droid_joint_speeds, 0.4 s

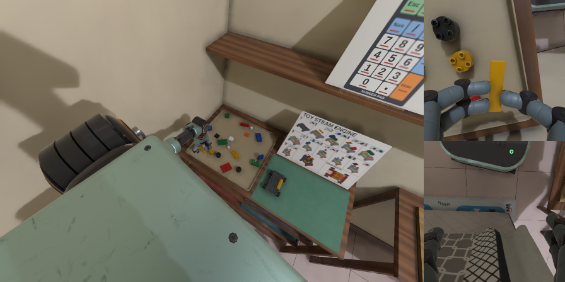R joints -29 11 64 16 -36 -23, 103 -331 697, 0 0 -100, 97 26 0, 126, tips 0 -75 146, 12 74 147, -12 74 147. L joints 6 25 67 25 -75 -18, 420 439 864, 0 1 -100, -99 14 0, 10, tips 0 15 129, 12 -12 130, -12 -12 130. Torso joints 945. Base. Head 44 56. Camera 102 50 1695, 40 39 -83, 69 -72 0

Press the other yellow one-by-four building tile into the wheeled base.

[0.00, 0.00, 0.00, 0.00, 0.00, 0.00, 0.00, 0.000, 0.000, 0.000, 0.000, 0.000, 0.000, 0.000, 0.000, 0.000, -0.05, -0.19, 0.21, -0.21, -0.12, 2.07, 1.00, 0.000, 0.000, 0.000, 0.000, 0.000, 0.000, 0.000, 0.000, 0.000, 0.000, 0.000, 0.000, 0.000, 0.00, 0.00]
